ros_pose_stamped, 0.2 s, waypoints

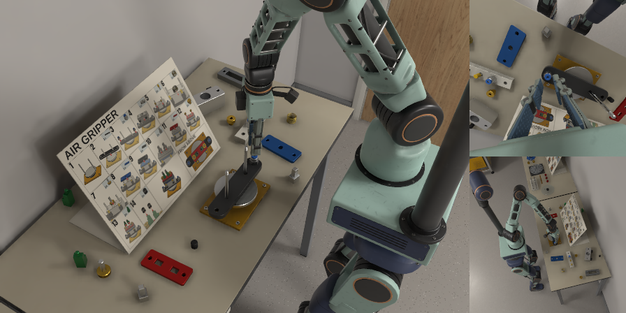R 363 -4 128, 0 1 -100, -62 78 0, 26. Base. Camera -53 844 1054, 34 -61 -72, -87 -50 1
pose: {position: {x: 0.3625, y: -0.0043, z: 0.1278}, orientation: {x: -0.329, y: 0.944, z: 0.003, w: 0.002}}
gripper: {position: 0.0257}
base: {forward: 0.0000, left: 0.0000, turn_left: 0.000}

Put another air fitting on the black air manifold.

pose: {position: {x: 0.3660, y: -0.0104, z: 0.1618}, orientation: {x: -0.354, y: 0.935, z: 0.002, w: -0.002}}
